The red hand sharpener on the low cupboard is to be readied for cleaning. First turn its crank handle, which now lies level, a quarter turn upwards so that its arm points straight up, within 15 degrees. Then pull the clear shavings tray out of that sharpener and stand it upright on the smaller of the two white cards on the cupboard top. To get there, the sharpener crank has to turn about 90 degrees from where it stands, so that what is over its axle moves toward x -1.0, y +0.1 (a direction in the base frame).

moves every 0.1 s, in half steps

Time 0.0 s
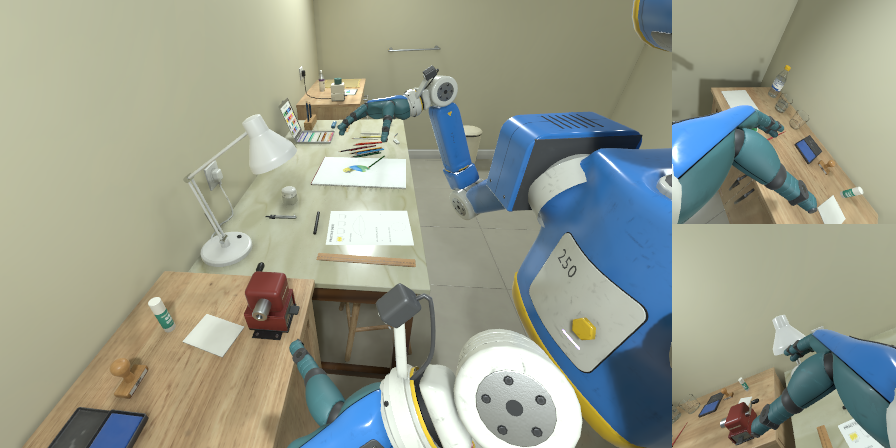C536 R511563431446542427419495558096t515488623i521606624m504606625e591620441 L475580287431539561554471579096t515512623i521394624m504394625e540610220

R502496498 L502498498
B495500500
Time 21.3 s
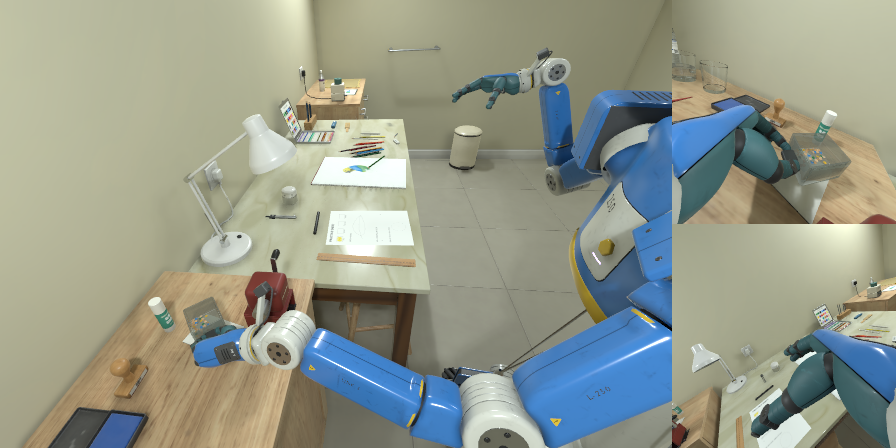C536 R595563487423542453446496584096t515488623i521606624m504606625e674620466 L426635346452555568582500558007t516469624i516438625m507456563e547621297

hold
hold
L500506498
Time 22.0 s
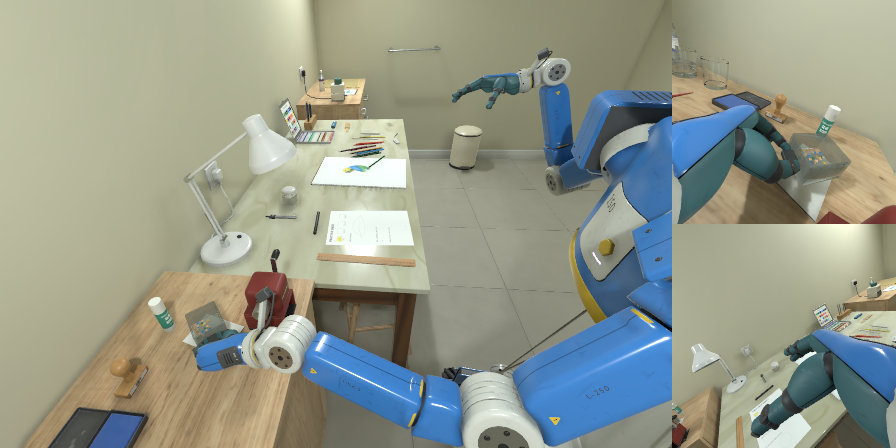C536 R595563487423542453446496584096t515488623i521606624m504606625e674620466 L426639346451555568581500558007t516469624i516438625m507456563e548622298

L502518500
L502510498502498500500
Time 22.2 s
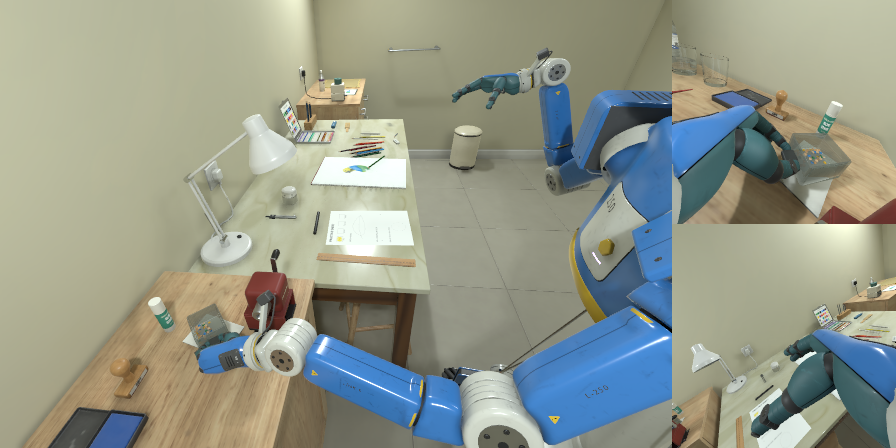C536 R595563487423542453446496584096t515488623i521606624m504606625e674620466 L426641346451555568581500558007t516469624i516438625m507456563e548622299

hold
L502498498
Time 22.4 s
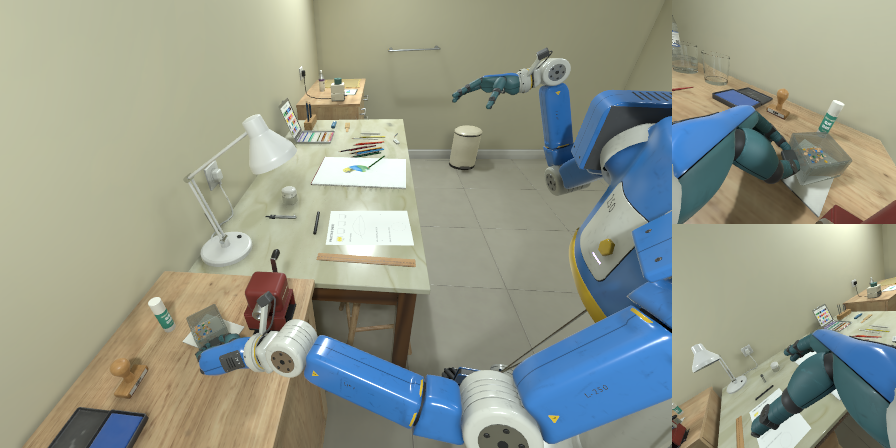C536 R595563487423542453446496584096t515488623i521606624m504606625e674620466 L426642346451555568581499559007t516469624i516438625m507456563e548623299

hold
hold
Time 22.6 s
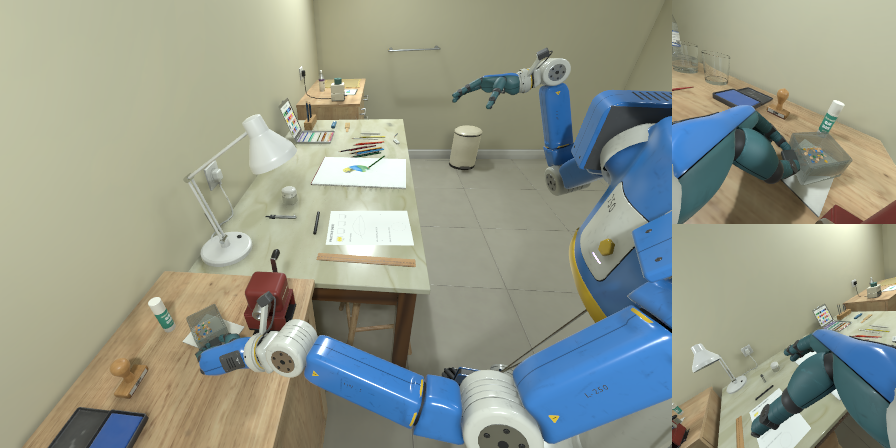C536 R595563487423542453446496584096t515488623i521606624m504606625e674620466 L426642346451555568581499559007t516469624i516438625m507456563e548623299

hold
Lt502487496i502513496m500499499
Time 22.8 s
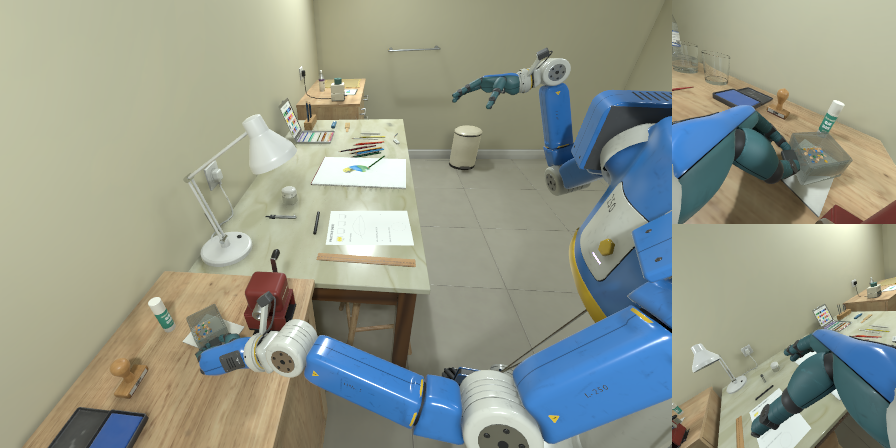C536 R595563487423542453446496584096t515488623i521606624m504606625e674620466 L426642346451555568581499559007t516469624i516438625m507456563e548623299

L500498498t500495499i500505499m500499500
L499496496t500501500i500499500m500501500
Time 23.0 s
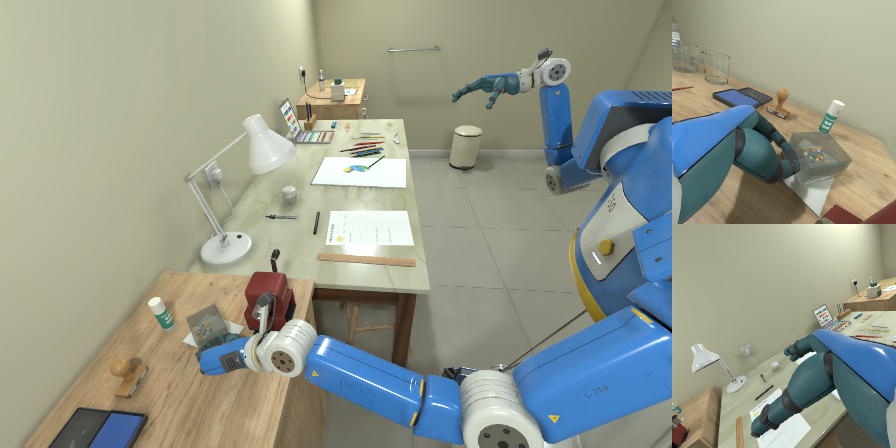C536 R595563487423542453446496584096t515488623i521606624m504606625e674620466 L426642346451555568581499559008t516470624i516438625m507455563e548623299

L501496496t500503500i500497500m500501501
L506490489t500505500i500495500
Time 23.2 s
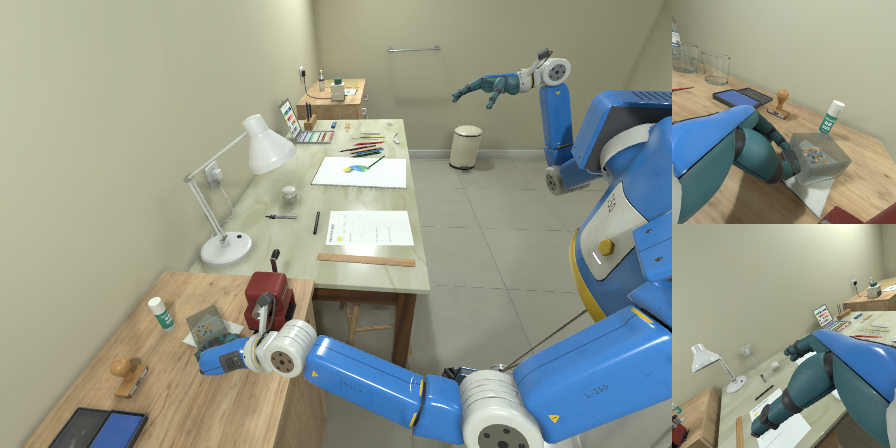C536 R596563487423542453446496584096t515488623i521606624m504606625e674620466 L426642346451555568581500559010t515471624i516436625m507456563e548623299

L513484482t500516500i500483500m500499504
L522474470t500514500i500485500m500500506
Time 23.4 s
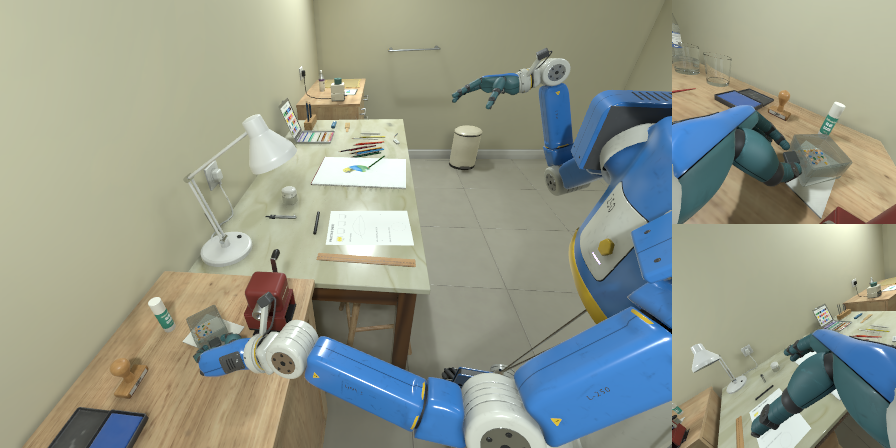C536 R595564487423542453446496584096t515488623i521606624m504606625e674620466 L427641344451555567581500559018t515477624i516430626m507456564e549623297

L529466463t500509500i500490500m500501507
L532452459i500498500m500500506e517504451
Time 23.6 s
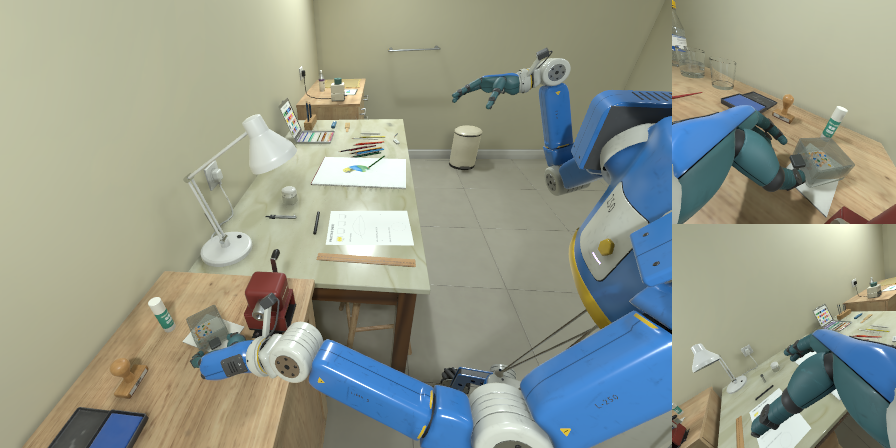C536 R595563487423542453446496584096t515488623i521606624m504606625e674620466 L430638341451555567581500559031t515485624i516421626m507456569e551624294

L532444459m500500505e515498449
L531438461
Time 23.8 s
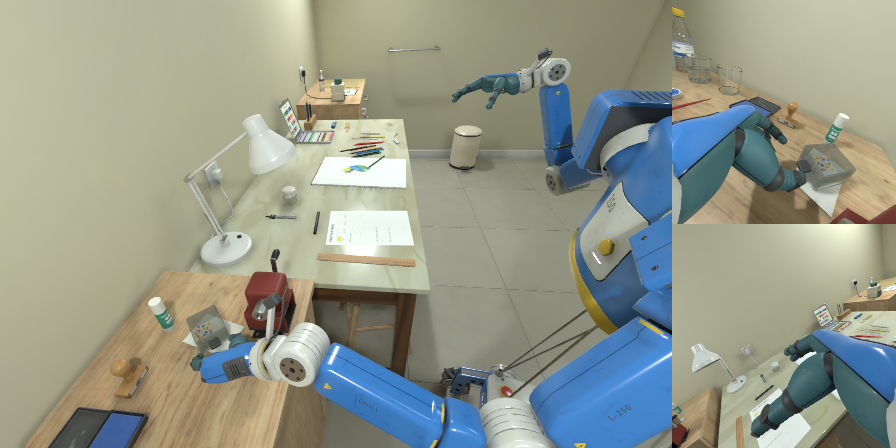C536 R595563487423542453446496584096t515488623i521606624m504606625e674620466 L433632337451555567581500559032t515486624i516421626m507456573e553624288

L527440464
L520450471
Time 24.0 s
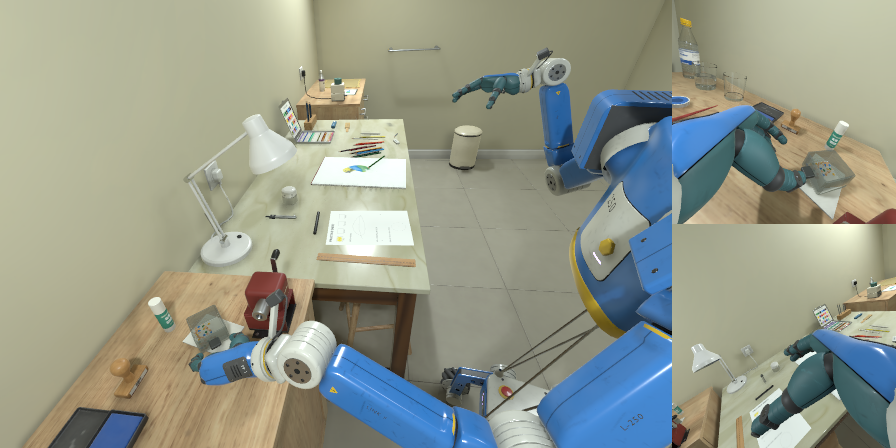C536 R595563487423542453446496584096t515488623i521606624m504606625e674620466 L436626333451555567581500559032t515486624i516421626m507456574e554624284

L515464480
L508480489
